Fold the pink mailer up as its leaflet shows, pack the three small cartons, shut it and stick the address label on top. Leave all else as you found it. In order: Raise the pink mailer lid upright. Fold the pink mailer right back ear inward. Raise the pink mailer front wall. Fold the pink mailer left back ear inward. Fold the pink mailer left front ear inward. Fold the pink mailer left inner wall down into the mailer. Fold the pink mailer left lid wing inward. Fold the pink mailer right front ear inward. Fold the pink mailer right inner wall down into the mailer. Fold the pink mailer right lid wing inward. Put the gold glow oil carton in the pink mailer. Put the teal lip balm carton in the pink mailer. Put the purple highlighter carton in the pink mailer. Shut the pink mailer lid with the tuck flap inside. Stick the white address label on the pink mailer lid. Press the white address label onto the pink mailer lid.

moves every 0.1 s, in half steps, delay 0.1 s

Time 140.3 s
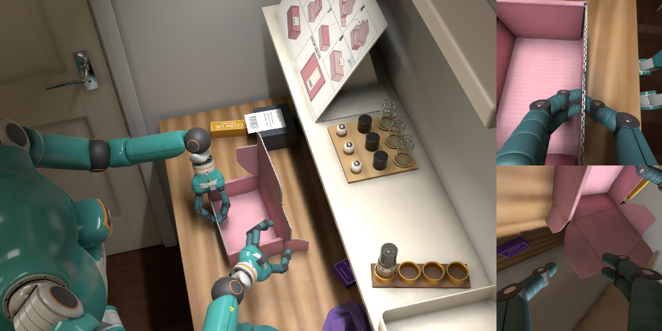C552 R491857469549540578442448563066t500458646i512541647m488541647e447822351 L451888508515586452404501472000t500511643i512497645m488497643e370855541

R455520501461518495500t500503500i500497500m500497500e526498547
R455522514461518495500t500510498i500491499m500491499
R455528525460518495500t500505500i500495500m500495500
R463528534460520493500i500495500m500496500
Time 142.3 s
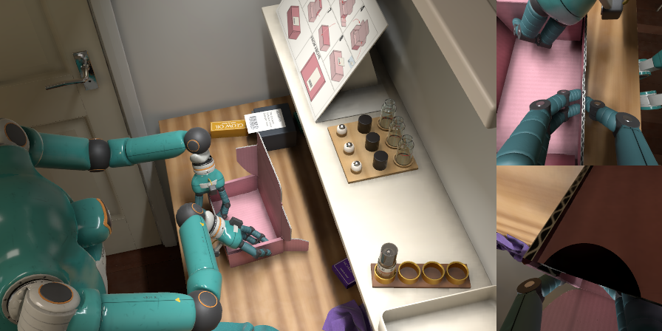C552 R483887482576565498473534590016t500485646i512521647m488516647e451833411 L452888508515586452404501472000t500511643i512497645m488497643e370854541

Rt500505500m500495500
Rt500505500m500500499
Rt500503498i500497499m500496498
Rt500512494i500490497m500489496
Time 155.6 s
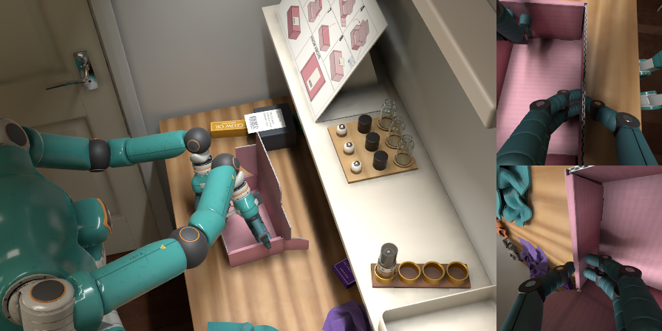C552 R484882484539579453476558578011t500487645i512517646m488513647e444816441 L452888508515586452404501472000t500511643i512497645m488497643e370854541

R504502495516500503500
R504502495520500505500
R503500497521502507500
R503500497521502507500
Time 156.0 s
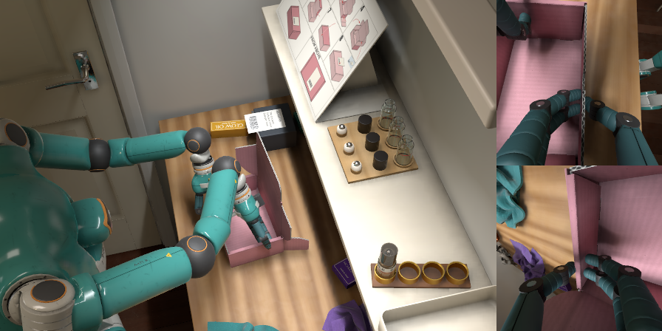C552 R484882484537584462475549584009t500489644i512516646m488513647e449816434 L452888508515586452404501472000t500511643i512497645m488497643e370854541

R503502497521500507500t500520489m500478489
R503502499521498505500e523500453
R503502499521500505500t500514494i500486495m500482492
R503502499523500508500t500512495i500488495m500484493
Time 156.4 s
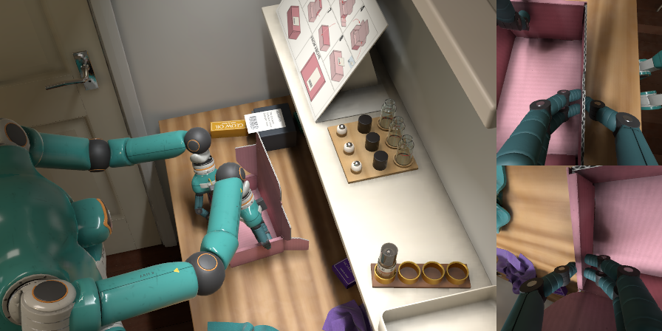C552 R484881484533591476473533590006t500490643i512515646m488513647e454817424 L452888508515586452404501472000t500511643i512497645m488497643e370854541

R503502499523500508500
R503502499521500507500
R503502499521500507500m500483493
R503502499523500508500t500514493i500487494m500481491
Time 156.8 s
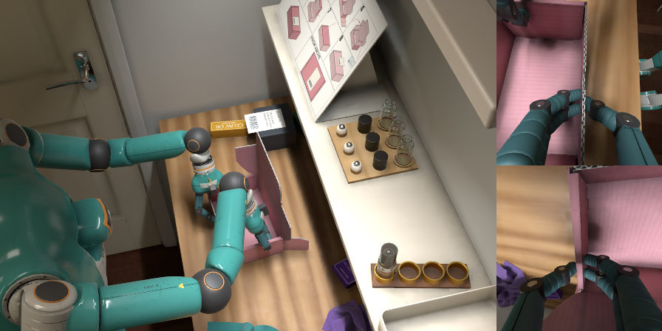C552 R484881483528596491472517594005t500490644i512514646m488512647e457818415 L452888508515586452404501472000t500511643i512497645m488497643e370854541

R503502499523500506500t500516492i500485494m500479490
R501502496523500506500t500519491i500484493m500478489
R503502497523500508500t500518491
R503502499521500507500m500477488
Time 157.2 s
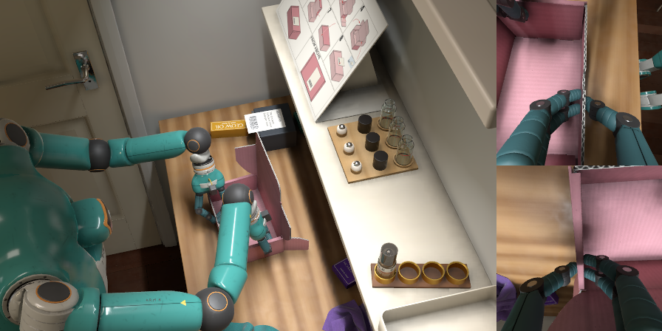C552 R485881483523597508471499596004t500491643i512513645m488512647e459821405 L452888508515586452404501472000t500511643i512497645m488497643e370854541

R503504499521500505500
R503504499523500506500
R503502499521500507500
R502502501513500505500t500515493m500476487
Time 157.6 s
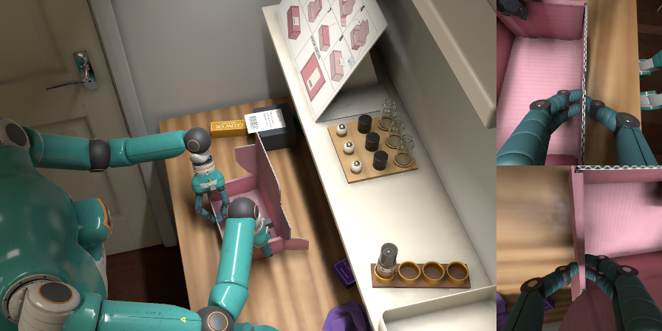C552 R485881483519595524471482594003t500492642i512513646m488513647e458824396 L452888508515586452404501472000t500511643i512497645m488497643e370854541

hold
hold
R502502501509502503500
R502504501517502506500
